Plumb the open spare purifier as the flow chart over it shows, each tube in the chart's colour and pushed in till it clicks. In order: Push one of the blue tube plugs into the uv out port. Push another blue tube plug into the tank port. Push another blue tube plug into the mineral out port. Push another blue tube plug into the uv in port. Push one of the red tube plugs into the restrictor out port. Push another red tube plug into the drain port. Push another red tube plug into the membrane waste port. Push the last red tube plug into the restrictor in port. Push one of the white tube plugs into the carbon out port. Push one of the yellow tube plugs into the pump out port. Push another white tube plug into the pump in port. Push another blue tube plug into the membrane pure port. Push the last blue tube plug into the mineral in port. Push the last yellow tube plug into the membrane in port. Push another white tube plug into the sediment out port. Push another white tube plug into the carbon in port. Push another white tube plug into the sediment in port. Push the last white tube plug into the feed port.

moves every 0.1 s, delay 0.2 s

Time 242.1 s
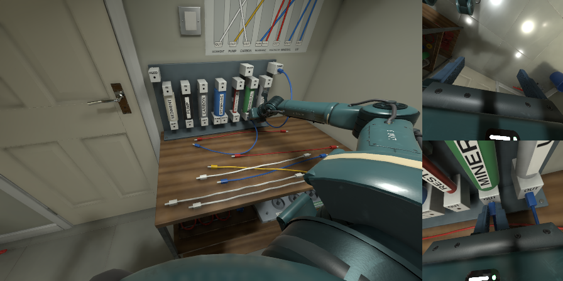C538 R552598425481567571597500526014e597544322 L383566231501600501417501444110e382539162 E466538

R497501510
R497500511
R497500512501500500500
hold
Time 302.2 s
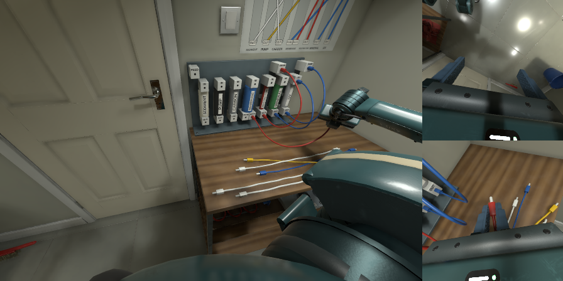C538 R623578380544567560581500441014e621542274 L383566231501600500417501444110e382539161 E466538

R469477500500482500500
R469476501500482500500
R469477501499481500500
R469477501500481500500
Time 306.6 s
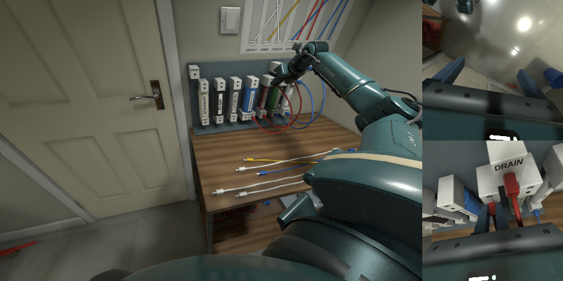C538 R575553429482568571597500525014e598541320 L383566231501600500417501444110e382539162 E466538

R497501512
R497501513503500501500
R497501512502500501500
R497500510
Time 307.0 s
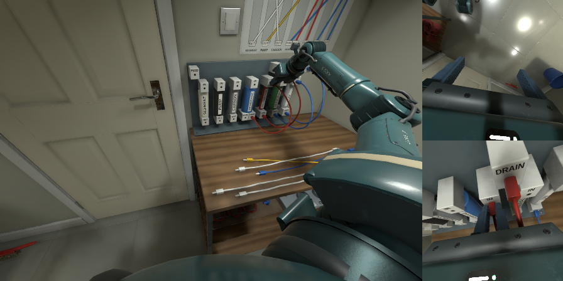C538 R574553432482568571597500525014e596541323 L383566231501600501417501444110e382539162 E466538

R497500511501500500500
R497500512
R496500512501500500500
R496499513
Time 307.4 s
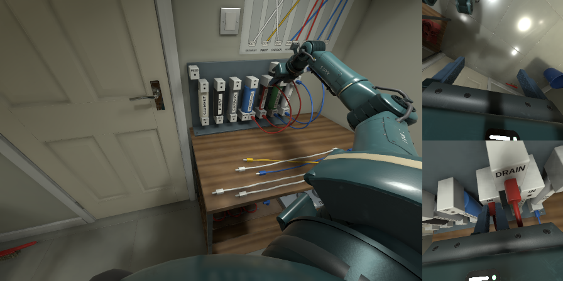C538 R574553432482569570597501525014e595540324 L383566231501600501417501444110e382539162 E466538

R496499513502500500500
R496499514
R496499513
R498500505505500501500
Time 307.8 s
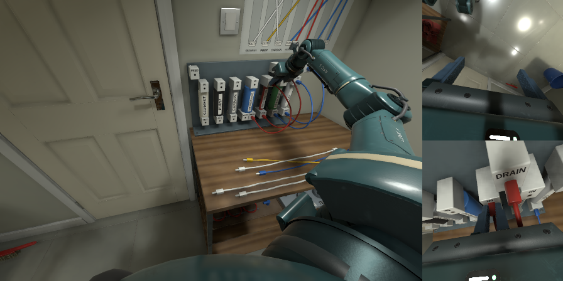C538 R574553432482571568597501525014e594540325 L383566231501600501417501444110e382539162 E466538

R500500498506500501500
R500500496505500501500
hold
hold
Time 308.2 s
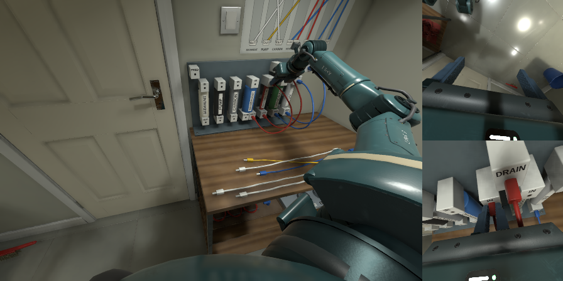C538 R574553430482568571597500524014e596540322 L383566231501600500417501444110e382539161 E466538

R499500499500500500513
R500499498
R502494491
R505490482
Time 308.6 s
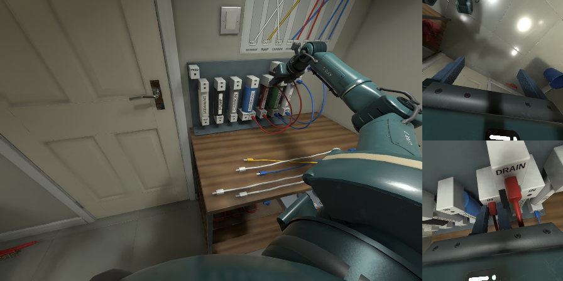C538 R574553430482567572597500524027e597541321 L383566231501600500417501444110e382539161 E466538

R508488469
R510489459
R512492451
R512495447500499500500e528504457
